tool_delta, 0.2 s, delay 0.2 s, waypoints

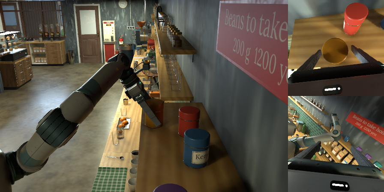R -542 296 565, 84 17 51, 54 -36 -76, 128. L 44 437 993, 55 84 1, 3 0 -100, 128. Camera 476, 0 33 94, 100 1 0

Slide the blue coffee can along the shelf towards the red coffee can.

R500500499500500500500 L528528418495500508500
